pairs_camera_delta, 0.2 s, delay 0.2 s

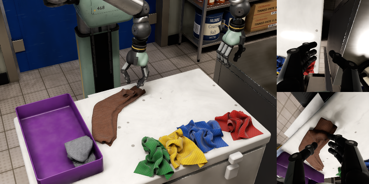R -18 -47 1477, -13 86 50, 98 19 -7, 29, tips 0 -24 145, 23 22 147, 0 23 147, -23 22 147. L 394 -139 1474, 1 79 61, 90 -27 33, 34, tips 0 26 145, 23 -25 147, 0 -25 147, -23 -25 147. Base. Camera 1780, 0 -80 -60

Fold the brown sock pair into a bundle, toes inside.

R: position x=-14 y=-2 z=-37 rotation rx=+3.1 ry=-10.2 rz=-9.7 grip=+5 thumb thumb_x=+0 thumb_y=-3 thumb_z=+0 index index_x=+0 index_y=+3 index_z=+0 middle middle_x=+0 middle_y=+3 middle_z=+0 ring ring_x=+0 ring_y=+3 ring_z=+0 | L: grip=-1 thumb thumb_x=+0 thumb_y=+0 thumb_z=+0 index index_x=+0 index_y=+0 index_z=+0 middle middle_x=+0 middle_y=+0 middle_z=+0 ring ring_x=+0 ring_y=+0 ring_z=+0 | base forward=+0 left=+0 turn_left=+0.0
